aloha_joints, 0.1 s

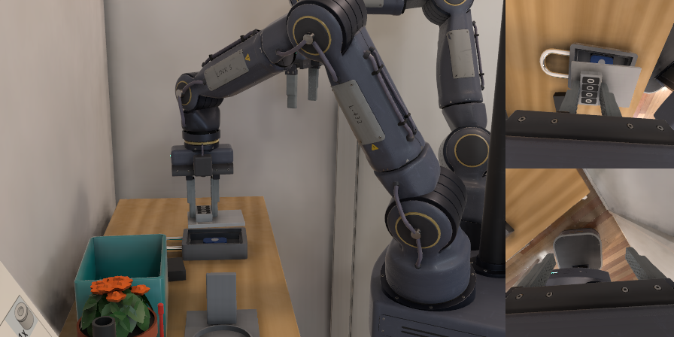R joints -16 14 11 84 -21 91 27, 420 -148 248, 0 0 -100, 0 -100 0, 110. L joints 0 24 8 95 -25 66 -38, 467 215 88, -1 0 -100, -83 -55 1, 29. Torso joints 398. Base. Camera -126 1185 476, 43 -86 -26, -89 -45 0
[-0.001, 0.417, 0.137, 1.666, -0.442, 1.154, -0.657, 0.27, -0.272, 0.252, 0.189, 1.458, -0.360, 1.595, 0.479, 1.00, 0.398, 0.000, 0.000, 0.000]

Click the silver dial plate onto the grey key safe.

[-0.011, 0.435, 0.149, 1.648, -0.453, 1.155, -0.691, 0.00, -0.272, 0.252, 0.189, 1.459, -0.359, 1.596, 0.479, 1.00, 0.398, 0.000, 0.000, 0.000]
